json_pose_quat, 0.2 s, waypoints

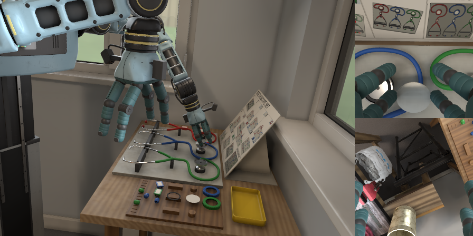R 535 -68 334, 0 0 -100, 0 100 0, 112, tips 19 -66 131, 19 66 131, -19 66 131, -19 -66 131. L 401 523 86, 40 21 -89, 47 -88 0, 40, tips 19 28 131, 19 -28 131, -19 -28 131, -19 28 131. Base. Camera 869 -474 522, -49 81 -31, 83 54 9
{"right": {"position": [0.535, -0.068, 0.334], "rotation": [0.001, 0.000, -1.000, 0.001], "gripper": 0.112, "thumb": [0.019, -0.066, 0.131], "index": [0.019, 0.066, 0.131], "middle": [-0.019, 0.066, 0.131], "ring": [-0.019, -0.066, 0.131]}, "left": {"position": [0.401, 0.523, 0.086], "rotation": [0.055, -0.943, -0.236, -0.226], "gripper": 0.040, "thumb": [0.019, 0.028, 0.131], "index": [0.019, -0.028, 0.131], "middle": [-0.019, -0.028, 0.131], "ring": [-0.019, 0.028, 0.131]}, "base": [0.000, 0.000, 0.000]}

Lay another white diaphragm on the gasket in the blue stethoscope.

{"right": {"rotation": [0.000, 0.000, -1.000, 0.001]}, "left": {"position": [0.379, 0.569, 0.070], "rotation": [0.066, -0.934, -0.233, -0.264], "thumb": [0.019, 0.029, 0.131], "middle": [-0.019, -0.026, 0.130], "ring": [-0.019, 0.026, 0.130]}}
